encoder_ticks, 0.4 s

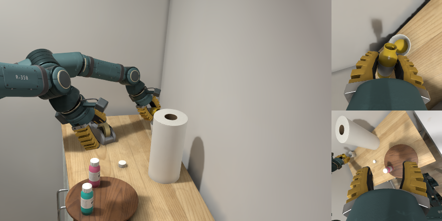R joints 23 14 54 118 -58 41 -92, 522 -69 1179, 56 13 -82, -33 -87 -37, 62. L joints 0 63 -38 48 36 40 90, 811 362 983, 55 -2 -84, -68 -58 -44, 31. Torso joints 115. Camera 391 -936 1725, 30 83 -47, 95 -29 10
2314,2206,2658,3385,1383,2516,1007,62,2049,2764,1617,2593,2454,2499,3077,31,115

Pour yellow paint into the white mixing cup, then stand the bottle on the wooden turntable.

2314,2206,2658,3385,1383,2516,1007,61,2015,2792,1548,2571,2400,2519,3126,0,115
